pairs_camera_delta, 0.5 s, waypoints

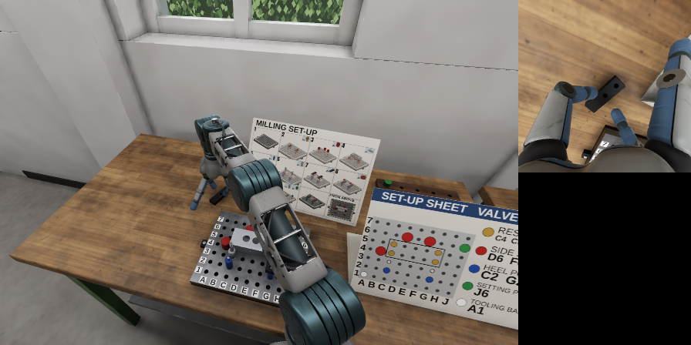R -147 60 883, 0 74 68, 80 40 -44, 40, tips 0 -30 158, 124 0 138, 0 29 157, -124 0 138. Base. Head 14 43. Camera 1553, 0 -73 -68

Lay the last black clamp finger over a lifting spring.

position x=-2 y=+21 z=+20 rotation rx=+0.7 ry=+0.5 rz=+0.7 grip=+1 thumb thumb_x=+0 thumb_y=+0 thumb_z=+0 index index_x=+0 index_y=+0 index_z=+0 middle middle_x=+0 middle_y=+1 middle_z=+1 ring ring_x=+0 ring_y=+0 ring_z=+0 | head pan=-0.2 tilt=+0.0
